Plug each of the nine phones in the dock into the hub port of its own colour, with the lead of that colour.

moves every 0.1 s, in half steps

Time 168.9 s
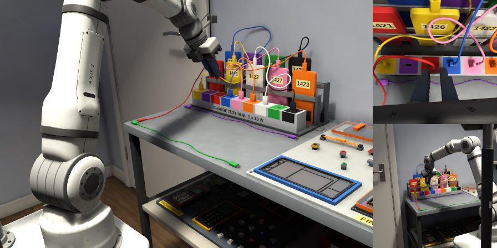C519 R521562535541586530568493427015e455487438

R510546517520512497500
R506536509513508500500
R505522504506504499500
R503510500
hold
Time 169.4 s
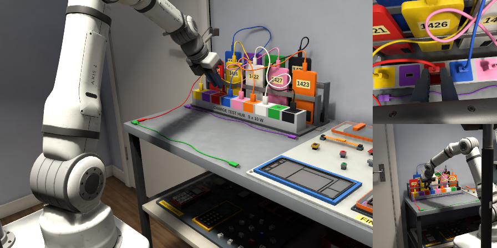C519 R523570538544582536563500422015e456488440

hold
hold
R499504502
R499510502
R499514502
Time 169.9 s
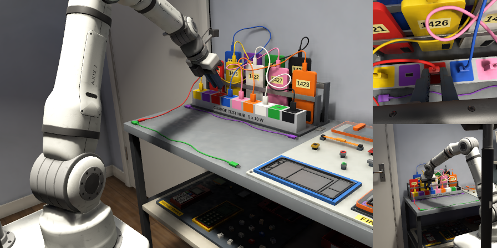C519 R523571538545582536563500422015e456489441

R500512500
R500510500
R500510500
R500510500
R500514500
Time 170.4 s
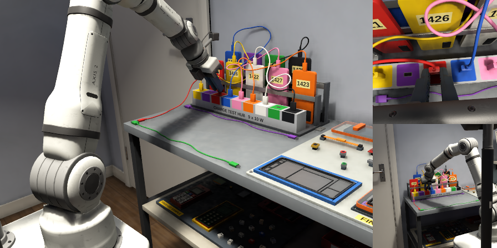C519 R523574538545582536563500422015e457489442

R500520500
R502526501
R502532501
R502534501
R502530501
